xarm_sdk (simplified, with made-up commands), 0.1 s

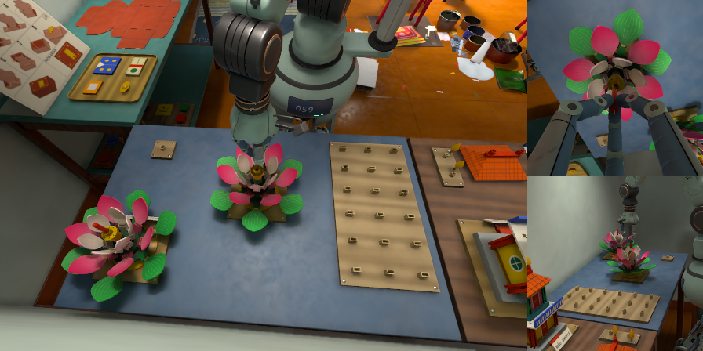R 366 -146 198, -1 0 -100, 71 -71 -1, 4, tips 0 -11 146, 8 5 146, -8 4 146. Base. Camera 687 -99 652, -50 -5 -86, -7 100 -1
arm.set_servo_cartesian([366.0, -146.2, 198.0, -179.7, 0.1, 44.9])
arm.set_gripper_position(21)
arm.move_thumb(0.0, -10.9, 146.0)
arm.move_index(8.2, 4.6, 146.3)
arm.move_middle(-7.9, 4.2, 146.2)
base.move(0.0, 0.0, 0.0)

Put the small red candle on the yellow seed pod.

arm.set_servo_cartesian([366.3, -146.6, 194.4, -179.7, -0.1, 44.9])
arm.set_gripper_position(23)
arm.move_thumb(0.0, 4.2, 137.6)
arm.move_index(-11.6, -6.5, 132.4)
arm.move_middle(11.2, -7.0, 132.2)
base.move(0.0, -0.2, 0.0)
